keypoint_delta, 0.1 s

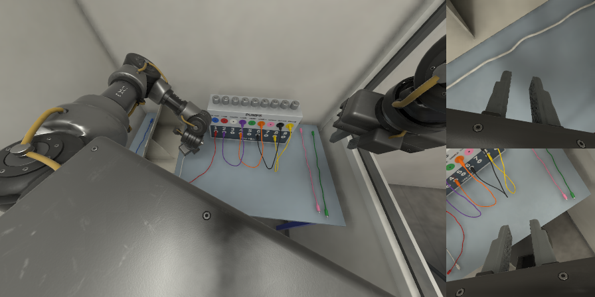R 255 256 179, 16 94 30, 88 0 -47, 25. L -174 674 412, -25 92 31, 74 -2 68, 25. Base. Head 28 58. Camera 1607, 0 85 53, 100 0 0

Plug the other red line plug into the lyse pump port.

R500500500 L477516470471503481492501465 E500499
